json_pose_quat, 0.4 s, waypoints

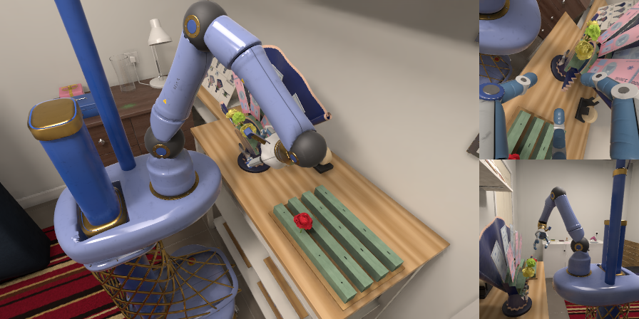R 322 -147 270, 10 78 -62, 97 7 24, 69, tips 0 -43 147, 37 21 146, -37 21 147. Base. Camera -6 -645 754, 34 68 -65, 89 -46 -2
{"arm": {"position": [0.322, -0.147, 0.270], "rotation": [0.232, -0.576, -0.693, -0.367], "gripper": 0.069, "thumb": [0.000, -0.043, 0.147], "index": [0.037, 0.021, 0.146], "middle": [-0.037, 0.021, 0.147]}, "base": [0.000, 0.000, 0.000]}

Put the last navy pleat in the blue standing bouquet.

{"arm": {"position": [0.314, -0.155, 0.276], "rotation": [0.235, -0.575, -0.693, -0.367], "gripper": 0.070, "thumb": [0.000, -0.044, 0.147]}}
